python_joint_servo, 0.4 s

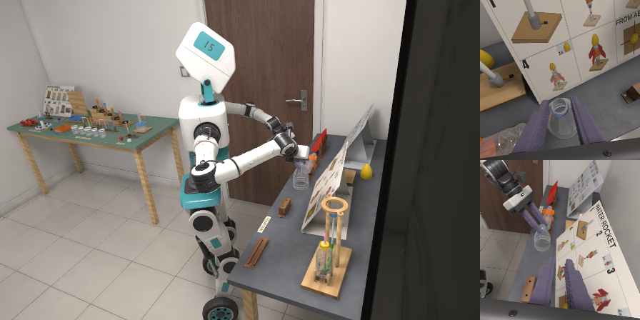R joints 73 95 -64 118 -54 57 -42, 430 -285 317, 41 65 -64, 85 -53 0, 18. L joints 64 34 -79 111 -132 59 34, 504 -7 132, 44 -46 -77, -72 -69 0, 39. Torso joints 388. Base. Camera 111 -1482 987, 5 88 -47, 99 -10 -9
right.servo_j([1.275, 1.659, -1.117, 2.057, -0.936, 0.995, -0.728])
right.gripper.move(0.018)
left.servo_j([1.123, 0.590, -1.387, 1.943, -2.307, 1.034, 0.588])
left.gripper.move(0.039)
torso.move(0.388)
base.move(0.000, 0.000, 0.000)

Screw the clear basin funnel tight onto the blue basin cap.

left.servo_j([1.122, 0.593, -1.386, 1.945, -2.306, 1.032, 0.586])
left.gripper.move(0.033)
